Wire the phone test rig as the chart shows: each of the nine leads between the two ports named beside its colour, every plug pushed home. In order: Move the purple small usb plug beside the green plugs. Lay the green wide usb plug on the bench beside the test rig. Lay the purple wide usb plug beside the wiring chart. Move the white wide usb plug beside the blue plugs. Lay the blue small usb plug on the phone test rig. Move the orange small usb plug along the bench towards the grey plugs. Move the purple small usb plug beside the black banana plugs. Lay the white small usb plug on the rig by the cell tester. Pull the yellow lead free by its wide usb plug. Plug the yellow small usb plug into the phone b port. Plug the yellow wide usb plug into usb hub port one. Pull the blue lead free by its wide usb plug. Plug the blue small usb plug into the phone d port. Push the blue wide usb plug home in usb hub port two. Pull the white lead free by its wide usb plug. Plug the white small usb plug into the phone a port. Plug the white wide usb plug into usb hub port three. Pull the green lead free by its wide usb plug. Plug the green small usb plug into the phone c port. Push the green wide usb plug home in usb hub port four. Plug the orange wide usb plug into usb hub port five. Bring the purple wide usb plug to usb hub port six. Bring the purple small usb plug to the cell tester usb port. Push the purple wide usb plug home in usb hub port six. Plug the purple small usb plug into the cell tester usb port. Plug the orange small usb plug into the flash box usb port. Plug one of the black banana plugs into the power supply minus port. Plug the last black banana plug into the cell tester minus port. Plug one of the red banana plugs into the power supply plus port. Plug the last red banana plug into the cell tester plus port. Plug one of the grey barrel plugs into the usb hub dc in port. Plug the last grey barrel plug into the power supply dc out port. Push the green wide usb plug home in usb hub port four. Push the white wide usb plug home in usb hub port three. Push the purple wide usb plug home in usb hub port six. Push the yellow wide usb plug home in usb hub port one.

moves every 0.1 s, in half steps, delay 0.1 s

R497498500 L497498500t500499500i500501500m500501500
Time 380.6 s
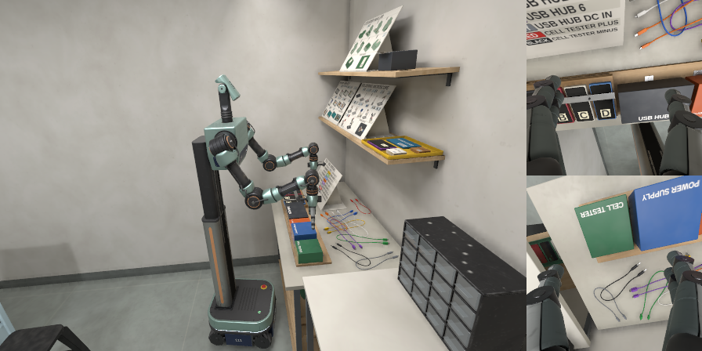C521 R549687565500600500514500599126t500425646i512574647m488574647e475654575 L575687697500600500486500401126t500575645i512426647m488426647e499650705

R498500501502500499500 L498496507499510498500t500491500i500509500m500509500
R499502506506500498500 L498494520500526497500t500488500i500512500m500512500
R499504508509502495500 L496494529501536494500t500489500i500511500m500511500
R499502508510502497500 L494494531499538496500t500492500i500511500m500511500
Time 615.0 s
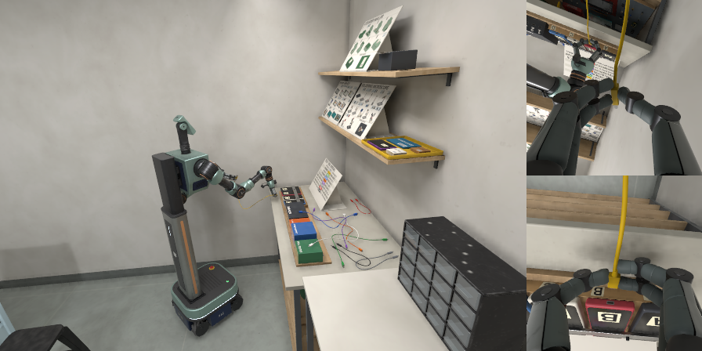C521 R506737750524597497484507599004t500487629i512507630m488510631e437696697 L425702780594534498492529595003t500512645i512491647m488492646e317718734

hold
hold
L499496496
L502496496
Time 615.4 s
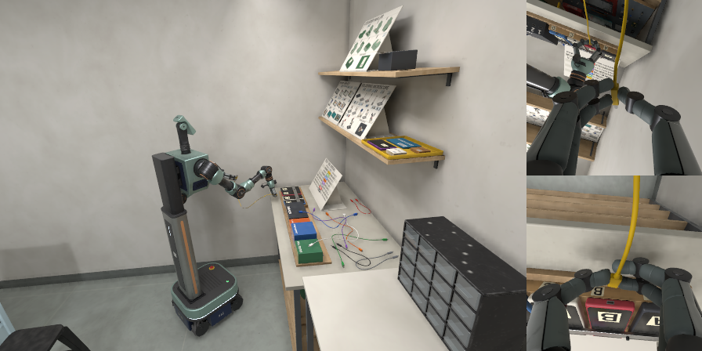C521 R506737750524597497484507599001t500489627i512505629m488511631e437696697 L425702780594535498492529595003t500512645i512491647m488492646e317718735

hold
Ri500495497m500488493
hold
hold
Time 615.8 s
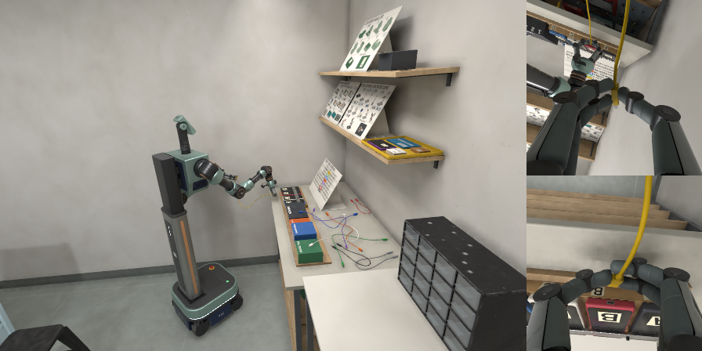C521 R506737750524597497484507599000t500490627i512504628m488511631e437696697 L425702780594535498492529595003t500512645i512491647m488492646e318718734

hold
hold
R513498500498498494500
R524496501494498487500
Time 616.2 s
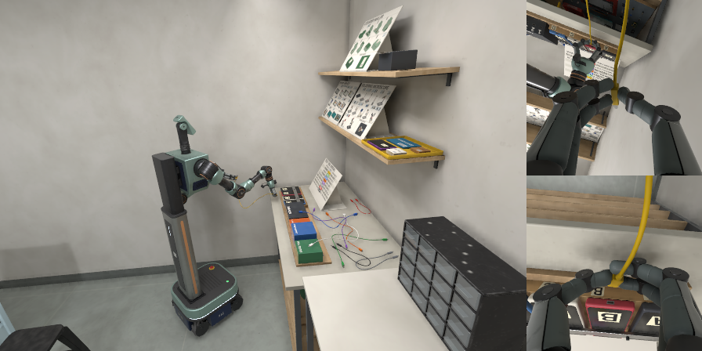C521 R506737750524597497484507599000t500490626i512503628m488511631e437696697 L425702780594535498492529595003t500512645i512491647m488492646e318718734

R530494498493498482500
R527494498494498484500
R517496499
hold
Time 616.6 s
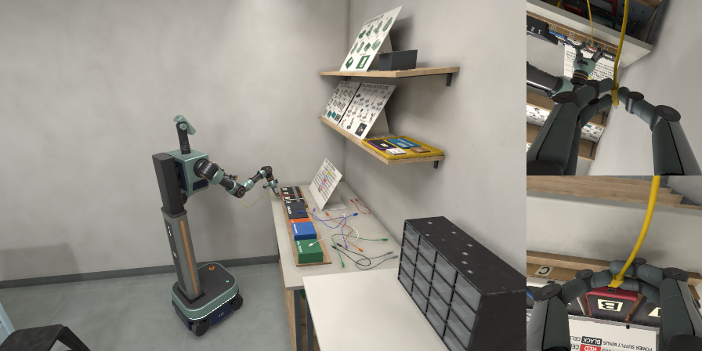C521 R512737750534594493484513598000t500490626i512503628m488511631e437694698 L425702780594535498492529595003t500512645i512491647m488492646e318718734

R499498498499500498500
hold
hold
hold
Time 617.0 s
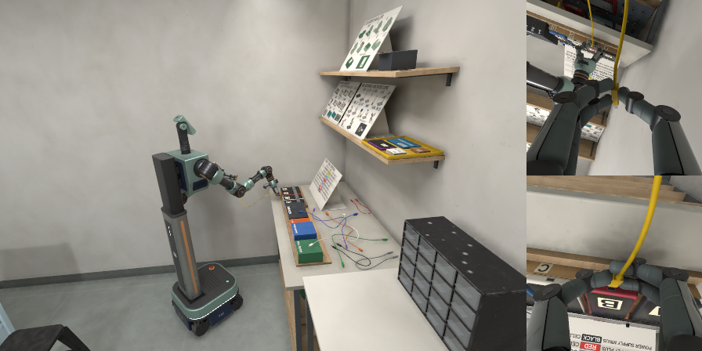C521 R513737750535593493484514598000t500490626i512503628m488511631e437694698 L425702780594535498492529595003t500512645i512491647m488492646e318718734

hold
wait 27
R485498497 L506466498505504496500
R472496497 L516434497508508494500
R469492497 L519416497509512492500
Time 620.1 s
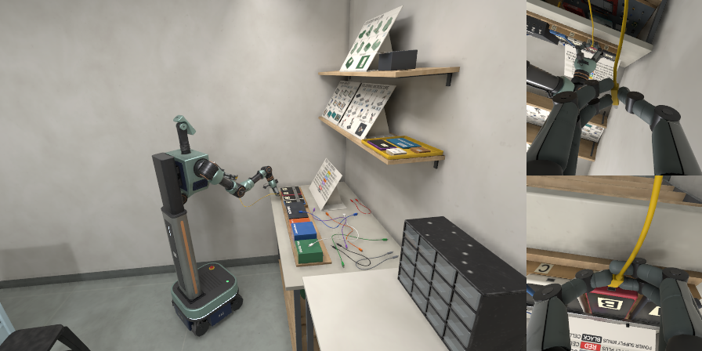C521 R512737750535593493484514598000t500490626i512503628m488511631e436695698 L426700780594534497493528596003t500512645i512491647m488492646e319718735

R473482499 L516414497509512492500
R483460498 L513416497511510494500
R492442499501502502500 L512416495513510494500
R498452501509508505500 L509418492513510494500
